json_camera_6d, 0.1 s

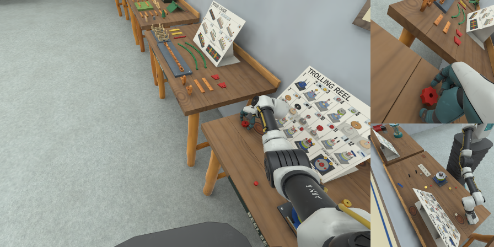R 309 -2 909, 0 65 76, -35 -71 61, 32, tips 15 14 124, 15 79 125, 6 44 74, -10 40 66, -21 39 60. Base. Camera 1555, 0 -65 -76
{"arm": {"position": [0.309, -0.002, 0.909], "rotation": [-0.939, 0.262, -0.225, -0.345, -0.713, 0.610], "gripper": 0.032, "thumb": [0.015, 0.014, 0.124], "index": [0.015, 0.079, 0.125], "middle": [0.006, 0.044, 0.074], "ring": [-0.010, 0.040, 0.066], "little": [-0.021, 0.039, 0.060]}, "base": [0.000, 0.000, 0.000]}

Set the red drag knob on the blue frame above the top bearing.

{"arm": {"position": [0.310, -0.002, 0.909], "rotation": [-0.939, 0.262, -0.225, -0.345, -0.713, 0.610], "gripper": 0.015, "thumb": [0.015, 0.026, 0.124], "index": [0.015, 0.067, 0.125], "middle": [0.006, 0.044, 0.074], "ring": [-0.011, 0.040, 0.066], "little": [-0.021, 0.039, 0.060]}, "base": [0.000, 0.000, 0.000]}
